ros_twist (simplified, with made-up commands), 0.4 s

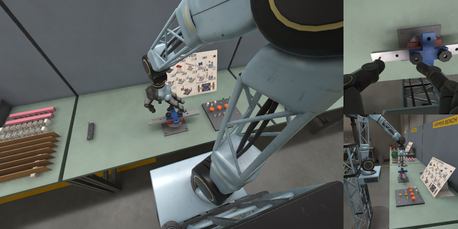R 457 107 189, 1 0 -100, -20 -98 0, 61, tips 0 -43 176, 30 122 160, 0 41 178, -30 123 159. Base. Head -17 54. Camera 10 182 755, 56 -17 -81, -29 -96 0

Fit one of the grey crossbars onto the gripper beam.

twist: {linear: {x: 0.048, y: 0.218, z: 0.065}, angular: {x: -0.01, y: 0.00, z: 0.83}}
gripper: {position: 0.097}
thumb: {thumb_x: 0.000, thumb_y: -0.034, thumb_z: 0.000}
index: {index_x: 0.000, index_y: 0.003, index_z: -0.003}
middle: {middle_x: 0.000, middle_y: 0.036, middle_z: 0.000}
ring: {ring_x: 0.000, ring_y: 0.002, ring_z: -0.002}
cmd_vel: {linear: {x: 0.000, y: 0.000}, angular: {z: 0.000}}
head: {pan: 0.00, tilt: 0.00}
